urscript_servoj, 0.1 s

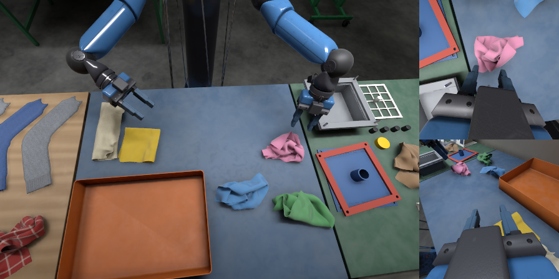R joints 29 -13 95 63 -86 -102, 411 -172 161, 44 77 -46, 88 -46 8, 47. L joints 32 -7 102 13 -77 -51, 424 376 119, 36 -2 -93, -30 -95 -9, 47. Torso joints 840. Base. Camera 738 10 704, -39 5 -92, 0 100 6
servoj([0.5074, -0.2250, 1.6601, 1.1031, -1.4950, -1.7792]) # right
rq_move(127) # right
servoj([0.5608, -0.1262, 1.7733, 0.2206, -1.3458, -0.8988]) # left
rq_move(128) # left
set_torso([0.840])
set_base([0.000, 0.000, 0.0000])

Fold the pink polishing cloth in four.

servoj([0.5147, -0.2107, 1.6244, 1.1667, -1.5175, -1.7488]) # right
rq_move(119) # right
servoj([0.5777, -0.1263, 1.7622, 0.2433, -1.3308, -0.7686]) # left
set_base([0.000, 0.000, -0.0001])
